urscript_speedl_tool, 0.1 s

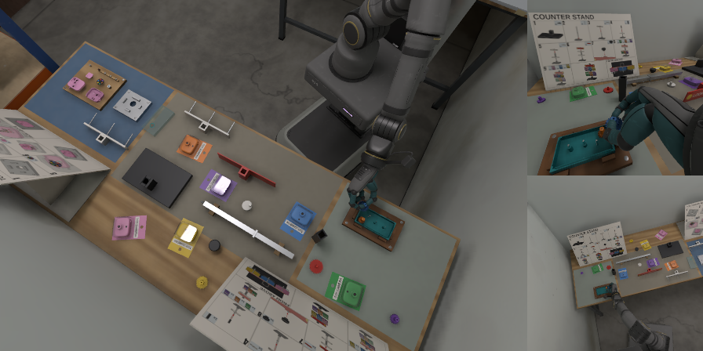R 251 765 170, 29 70 -65, -92 2 -38, 0, tips 14 28 90, 16 46 91, 6 36 56. Base. Camera 1640, -2 95 32, 100 2 0

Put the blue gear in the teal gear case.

speedl(in_tool([0.038, -0.051, 0.052, -0.42, 0.01, 0.44]), a=5)
rq_move(255)
set_thumb([0.000, 0.000, 0.000])
set_index([0.000, 0.000, 0.000])
set_middle([0.000, 0.000, 0.000])
set_base([0.000, 0.000, 0.00])
